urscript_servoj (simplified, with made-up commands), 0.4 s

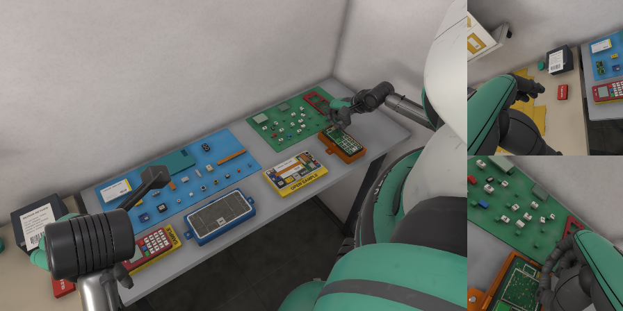R joints -31 24 30 107 29 -50 10, 305 -505 31, 0 0 -100, 90 -44 0, 0, tips 18 39 106, 19 53 108, 6 43 74, -10 41 66, -21 39 59. L joints 19 52 0 134 49 -99 34, 415 274 340, 0 0 -100, -100 0 0, 96, tips 15 12 123, 21 -106 124, 4 -106 125, -12 -107 122, -28 -104 102. Torso joints 342. Base. Camera 116 328 812, 39 -53 -75, -83 -56 -3
right: servoj([-0.5375, 0.4221, 0.5266, 1.8733, 0.5059, -0.8767, 0.1718])
right: rq_move(255)
right: set_thumb([0.018, 0.039, 0.106])
right: set_index([0.019, 0.053, 0.108])
right: set_middle([0.006, 0.043, 0.074])
right: set_ring([-0.010, 0.041, 0.066])
right: set_little([-0.021, 0.039, 0.059])
left: servoj([0.3375, 0.9128, -0.0008, 2.3384, 0.8518, -1.7252, 0.5903])
left: rq_move(0)
left: set_thumb([0.015, 0.012, 0.123])
left: set_index([0.021, -0.106, 0.124])
left: set_middle([0.004, -0.106, 0.125])
left: set_ring([-0.012, -0.107, 0.122])
left: set_little([-0.028, -0.104, 0.102])
set_torso([0.342])
set_base([0.000, 0.000, 0.0000])

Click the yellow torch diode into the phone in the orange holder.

right: servoj([-0.4999, 0.3762, 0.5158, 1.8524, 0.4196, -0.8822, 0.2299])
right: set_thumb([0.017, 0.042, 0.105])
right: set_index([0.020, 0.048, 0.107])
right: set_middle([0.006, 0.044, 0.072])
right: set_ring([-0.010, 0.041, 0.064])
right: set_little([-0.021, 0.039, 0.058])
left: servoj([0.3439, 0.9118, -0.0081, 2.3359, 0.8498, -1.7263, 0.5915])
set_base([0.000, 0.000, 0.0003])
